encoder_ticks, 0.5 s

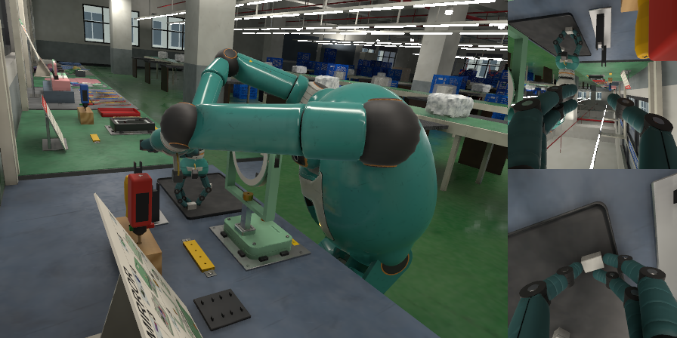R joints 124 44 -120 101 106 -50 66, 474 -94 28, 1 0 -100, 100 9 1, 19, tips 0 -22 146, 12 22 147, -12 8 147. L joints 97 85 -79 97 -17 49 11, 534 155 265, 13 -90 -42, 99 14 2, 40, tips 0 29 145, 12 -28 147, -12 -28 147. Torso joints 437. Base. Camera 499 920 483, -20 -93 -31, -98 18 9
3463,2546,680,3200,3254,1481,2800,19,0,-22,146,12,22,147,-12,8,147,3154,3012,1149,3147,1855,2606,2175,40,0,29,145,12,-28,147,-12,-28,147,437,0,0,2048

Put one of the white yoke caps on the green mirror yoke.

3463,2546,680,3200,3254,1481,2800,1,0,-15,144,12,15,145,-12,3,145,3154,3012,1149,3147,1855,2606,2175,40,0,29,145,12,-28,147,-12,-27,147,437,0,0,2048
